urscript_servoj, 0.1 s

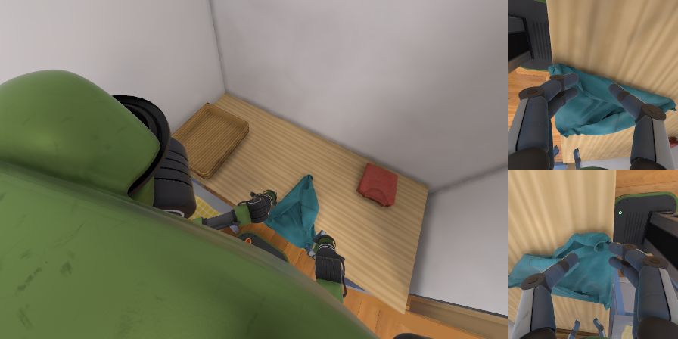R joints -21 -42 124 -19 -37 -148, 278 -163 77, 12 8 -99, -99 -2 -12, 44, tips 0 -31 145, 12 30 146, -12 30 147. L joints -38 -31 119 -34 -52 -122, 317 93 79, 13 -11 -99, 99 9 12, 44, tips 0 31 145, 12 -30 146, -12 -30 147. Torso joints 738. Base. Camera 82 35 924, 38 25 -89, 55 -84 0
servoj([-0.3694, -0.7372, 2.1603, -0.3349, -0.6441, -2.5818]) # right
rq_move(166) # right
set_thumb([0.000, -0.031, 0.145]) # right
set_index([0.012, 0.030, 0.146]) # right
set_middle([-0.012, 0.030, 0.147]) # right
servoj([-0.6705, -0.5488, 2.0844, -0.5863, -0.9094, -2.1315]) # left
rq_move(166) # left
set_thumb([0.000, 0.031, 0.145]) # left
set_index([0.012, -0.030, 0.146]) # left
set_middle([-0.012, -0.030, 0.147]) # left
set_torso([0.738])
set_base([0.000, 0.000, 0.0000])

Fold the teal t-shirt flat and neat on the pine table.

servoj([-0.3941, -0.7048, 2.1802, -0.3855, -0.7365, -2.4821]) # right
rq_move(167) # right
set_middle([-0.012, 0.031, 0.147]) # right
servoj([-0.5576, -0.4334, 2.0533, -0.4652, -0.9224, -2.3184]) # left
set_thumb([0.000, 0.032, 0.145]) # left
set_index([0.012, -0.030, 0.147]) # left
